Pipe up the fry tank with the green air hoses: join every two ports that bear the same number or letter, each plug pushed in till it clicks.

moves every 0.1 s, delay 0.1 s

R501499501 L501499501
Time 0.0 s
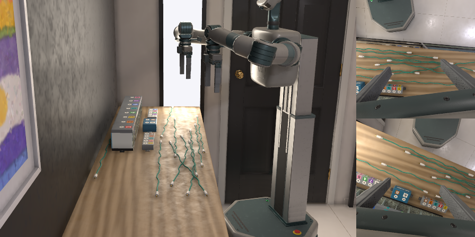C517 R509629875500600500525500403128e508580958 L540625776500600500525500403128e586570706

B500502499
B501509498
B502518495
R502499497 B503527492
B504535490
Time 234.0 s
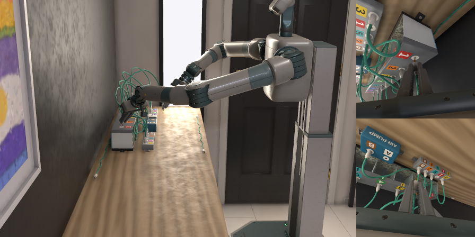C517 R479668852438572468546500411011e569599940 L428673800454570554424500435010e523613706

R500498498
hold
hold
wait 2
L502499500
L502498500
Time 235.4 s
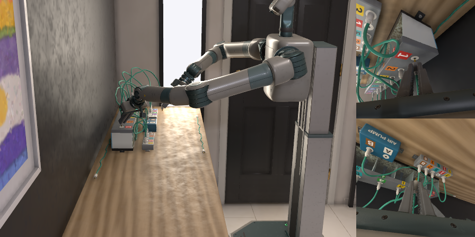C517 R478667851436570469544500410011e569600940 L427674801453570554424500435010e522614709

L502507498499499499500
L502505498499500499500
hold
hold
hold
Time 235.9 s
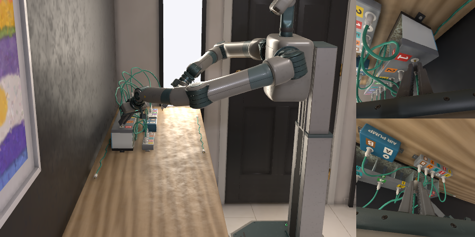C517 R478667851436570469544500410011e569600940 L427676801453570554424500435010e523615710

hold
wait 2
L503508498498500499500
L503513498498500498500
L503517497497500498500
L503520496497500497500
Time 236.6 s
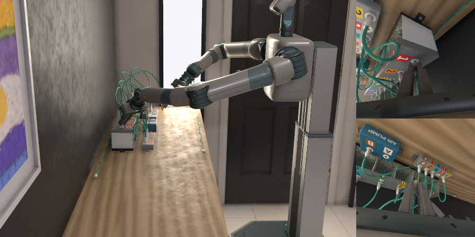C517 R478667851436570469544500410011e569600940 L427676801453570554424500435010e523615710

L504524496496500496500e499504514
L504528495495500495500
L504531494494500494500
L505532494
L505533494494499494500
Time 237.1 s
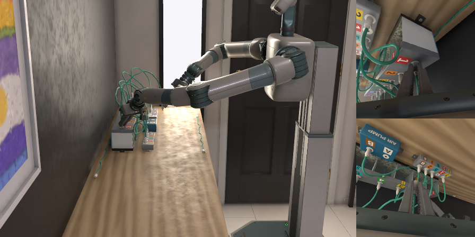C517 R478667851436570469544500410011e568600940 L427678801454571554424500435010e522616712

L504532494
L504525496495499496500
L503516497497500497500
L502507499499500499500
L501499500500500500500
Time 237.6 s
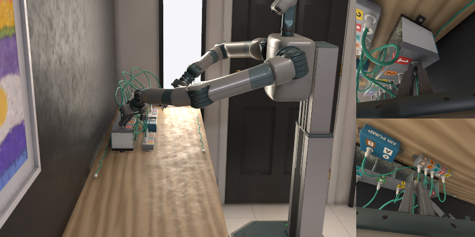C517 R478667851436570469544500410011e568600940 L427678801453571553425500434011e523616712

L501498500
L501497500500500500500
hold
hold
hold
hold
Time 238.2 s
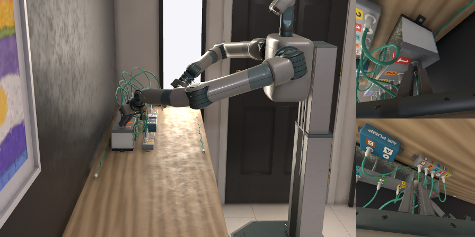C517 R478667851436570469544500410011e569600940 L427678801454571553425500434010e523616710

L501497500501500501512
hold
hold
L502500499500500500500
L503498498
L504496496
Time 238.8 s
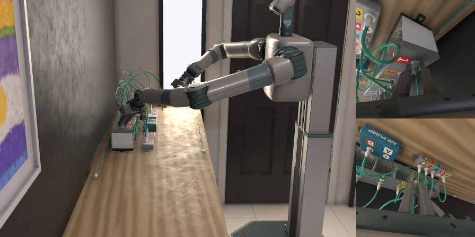C517 R478667851436570469544500410011e569600940 L427677801453570554425500434022e523616710

L507491493
L512486489
R501500495 L521483487e502489474
R501503489500501500500 L532482489
R502509476500503500500e480512486 L545484492
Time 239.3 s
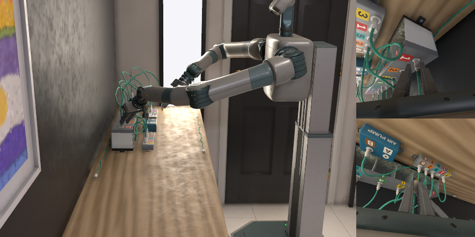C517 R478667851436570468544500410011e569600940 L431673798453570554425500434022e523614704

R502516462500504501500e470522476 L555485495
R502523449501505501500e460530466 L562486498
R502527441501506501500e456537458 L566488499
R502528438500507500500e455540451 L568488500
R503528437500507500500e457541446 L568488500
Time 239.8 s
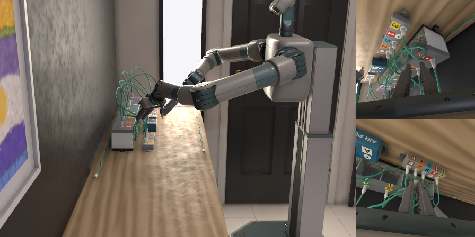C517 R478675834434570473538501408011e557609930 L453668797453570553425499434022e527611689

R499528440500507500500e462540445 L565488497
R492529446500506501500e467536445 L560489491
R480530459500506501500 L549492477
R467528472500505501500 L535495461
R459524483500504500500 L522497448
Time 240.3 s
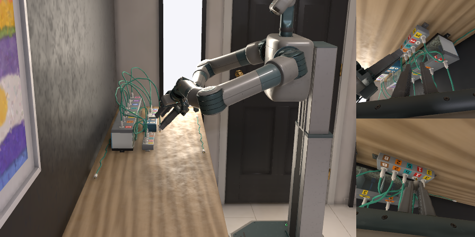C517 R475688813431570479530501405012e543624909 L477664793453570554425500434022e533613678

R456517490 L514499440
R462511493e487500480 L510499444
R471506496e489497485 L507499456
R481502498 L505499472
hold
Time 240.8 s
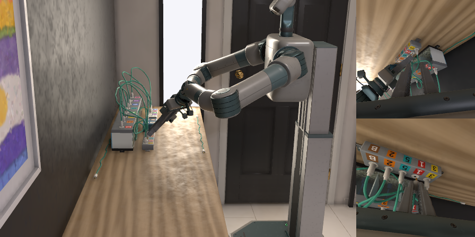C517 R460694808431570481527500404012e537627898 L481663774453570554425500434022e546610659

L501500495
L501499499
hold
hold
L501499500
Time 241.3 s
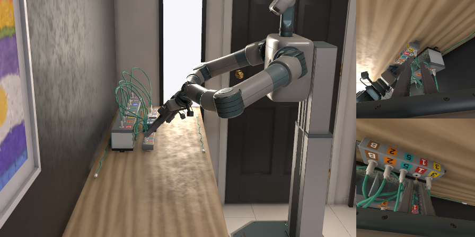C517 R457694808431570481527500404012e536627897 L482663770453570554425500434022e548609656

hold
R501499501 L500500501
hold
hold
R501499501 L501499501
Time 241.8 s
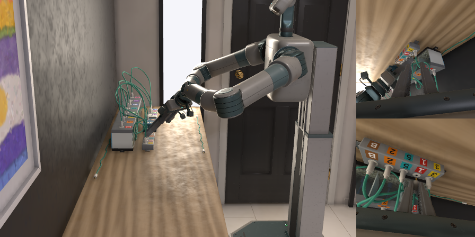C517 R457694808431570481527500404012e536627897 L482663770453570554425500434022e548609656

hold
hold
hold
R501502501
R501505501
R501506501
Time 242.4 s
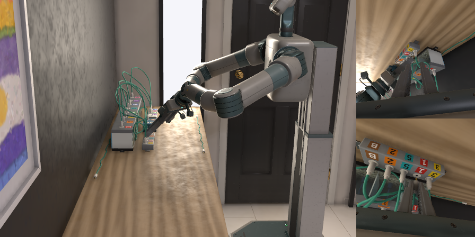C517 R457695809431570481527500404012e536627898 L482663770453570554425500434022e548609656

R502506500
R502506500
R502507500500500499500
hold
hold
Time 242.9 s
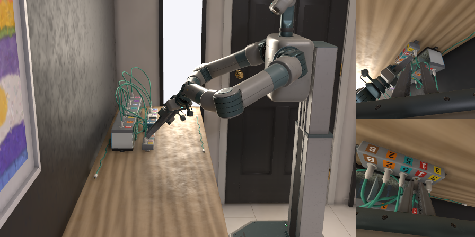C517 R457697809431570481527500404012e537628897 L482663770453570554425500434022e548609656

hold
hold
R502510502501500498500
R503515503501500497500
R503520504502501496500
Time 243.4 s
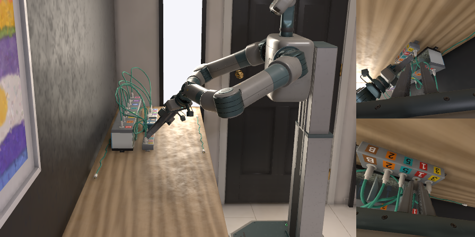C517 R457697808431570481527500404012e537629897 L482663770453570554425500434022e548609657

R504524505502501495500
R505529506503501493500
R506532507503501492500e497503492
R506530507
R506528507
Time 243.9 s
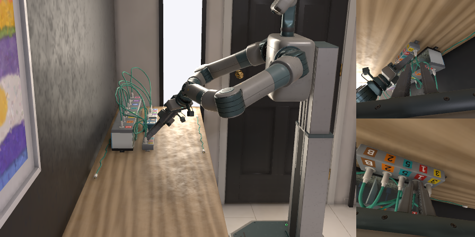C517 R457699808431570481527500404012e537630896 L482663770453570554425500434022e548609657

R505522506502501494500
R503515504501500496500
R502507502501500498500
R501500501500500500500
R501498501
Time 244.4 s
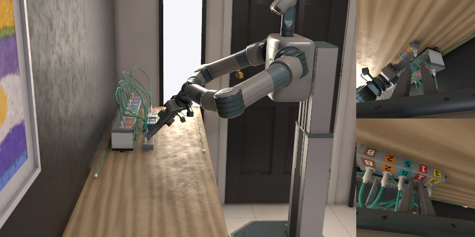C517 R457699808431570481527500404012e537630896 L482664770453570554425500434022e548609657

R501498501500500501500
hold
hold
hold
hold
R501498501500500500510
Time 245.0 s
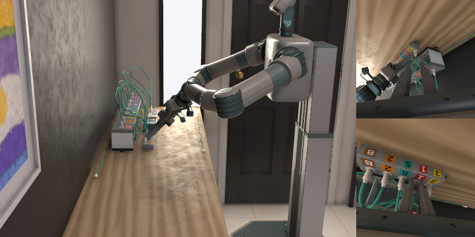C517 R457699808431570481527500404012e537630897 L482663770453570554425500434022e548609656

hold
R501499500
hold
R502498500
R505496501
R510491502e500495505
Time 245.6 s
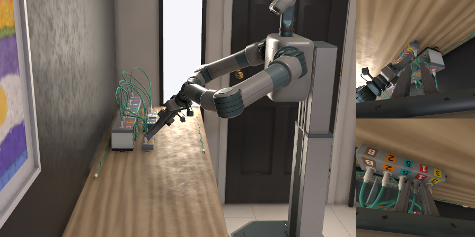C517 R457699809431570481527500404022e537630897 L482663770453570554425500434022e548609656

R515484504e501492509
R522476504e502488513
R528467504e503486515
R534458503e503483517
R537452503e502480517
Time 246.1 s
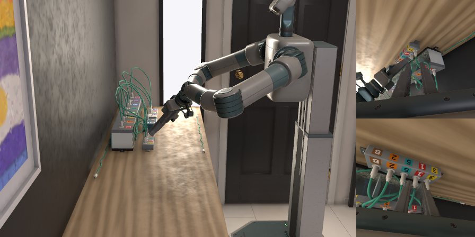C517 R462693810431570481527500404022e538626901 L482663770453570554425500434022e548609656

R538454511e506479522
R535462523e513480530
R531473539e524481540
R528483554e536483549
R525490563e545481555
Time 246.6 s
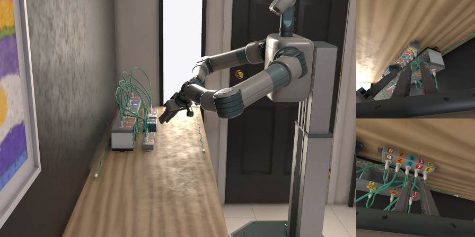C517 R477676816431570481527500404022e542619912 L482663770453570554425500434022e548609656

R524493567e551479555
R523495569e555476553
R523495569
R523495569
R524495568
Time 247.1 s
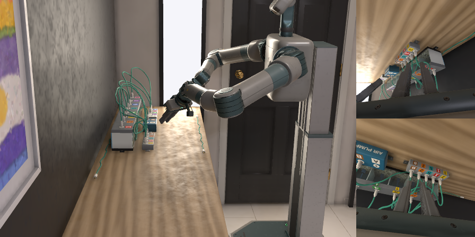C517 R486673843431570481527500404022e563610934 L482663770453570554425500434022e548609656

R524495568
R524495568
R523495569
R523495569
R523494568
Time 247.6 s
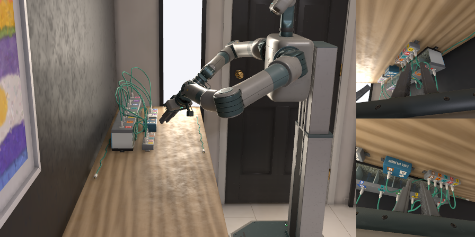C517 R494671868431570480527500404022e590599950 L482663770453570554425500434022e548609656

R523494568
R523494567
R522494566
R519495557
R515495544
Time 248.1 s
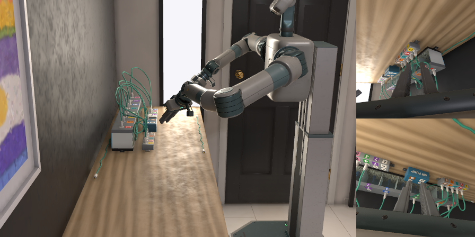C517 R504669899431570480527500404022e616588955 L482663770453570554425500434022e548609657

R510496528
hold
hold
R501499501
R501499500
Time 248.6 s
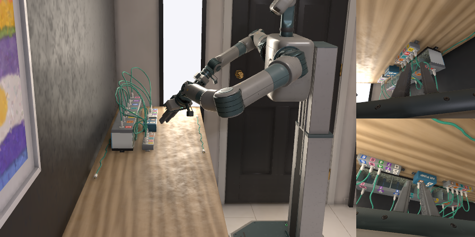C517 R508668911431570480527500404022e624584955 L482663770453570554425500434022e548609657

hold
B501501500
B507507500
B517518500
B526528499
B530531499
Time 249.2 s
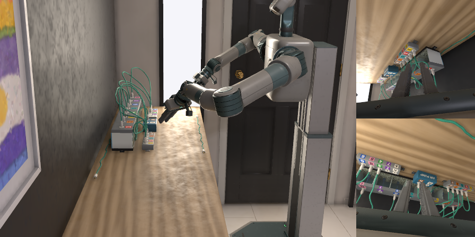C517 R506668909431570480527500404022e621584952 L480662768453570553425499434022e545609653

B526527500
B516516500
hold
hold
hold
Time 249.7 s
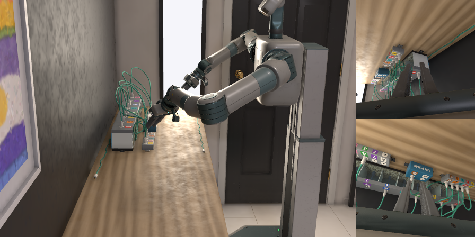C517 R493668895431570481527501404022e611584941 L467664754454570554424501435022e534609642

hold
hold
hold
hold
hold
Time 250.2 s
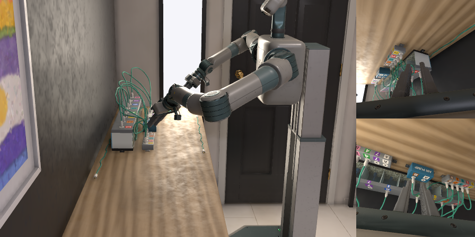C517 R494669897431570481527500404022e611584941 L468664756453570554424500434022e534609643

hold
hold
hold
hold
hold
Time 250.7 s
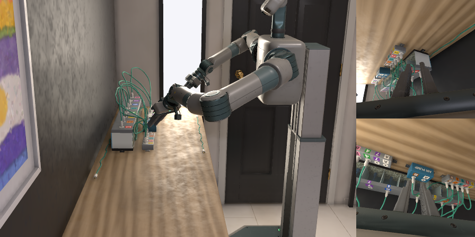C517 R495668897431570481527500404022e611584941 L468663757453570554424500435022e534609643

L495501495500498500478
L488504491499495499500
L474510483498490498500
L462516476496486496500
L452520469496482495500
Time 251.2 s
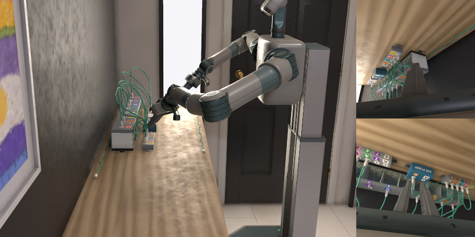C517 R495668897431570481527500404022e611584941 L465665754452571551427500431000e534610643

L448522465495480495500
L447522464496480495500e486502518
L446522464496479495500
L446522463496479494500
L446522464496479494500
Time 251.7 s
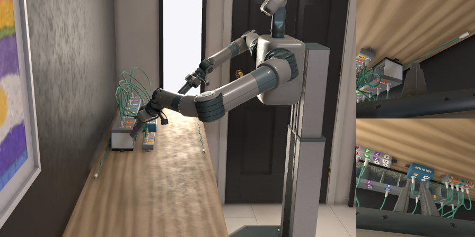C517 R494668897431570481527500404022e611584941 L444674741446577534448501415000e529611649

L447522464497479494500
L447523464497479494500
L451525465498479494500
L454527468498479494500e478505543
L459531471498479494500e479508548
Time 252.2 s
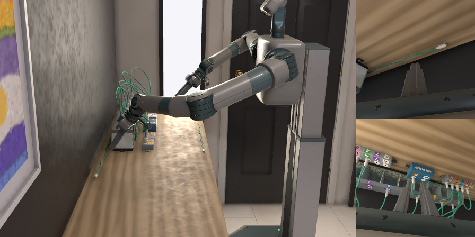C517 R494668897431570481527500404022e611584941 L424682728447583516471501404000e521613661

L464532474498480494500
L473527480499484495500
L482520486499489497500
L491511491500493499500
hold
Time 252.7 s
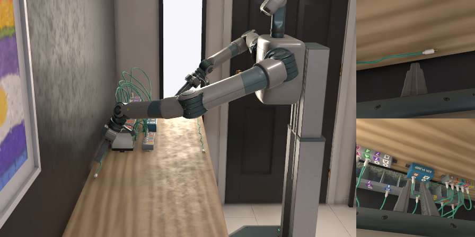C517 R494668897431570481527500404022e611584941 L409694718452588502497500400000e514617678

hold
L500499499500500500500
hold
hold
hold
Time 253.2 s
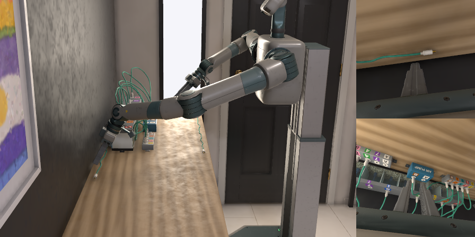C517 R495668897431570481527500404022e611584941 L407697716453588500501500400000e514617681

hold
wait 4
L499507499
L497515499
L495524499
L494527499
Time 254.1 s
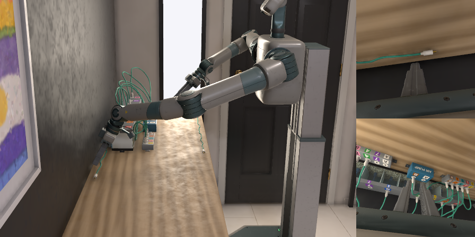C517 R495668897431570481527500404022e611584941 L406698716453588500501500400000e513618682

L497524499
L500517499
L508509499
L517504500
L527501500e508500471
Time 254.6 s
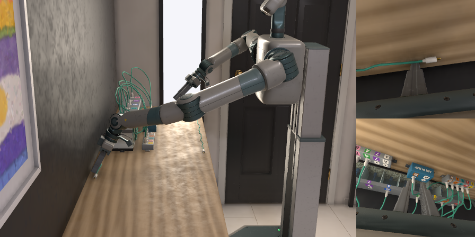C517 R494668897431570481527500404022e611584941 L405707716453588500501500400000e513623688

L534500501
L538499501
L541499501
L541499502
L541499501
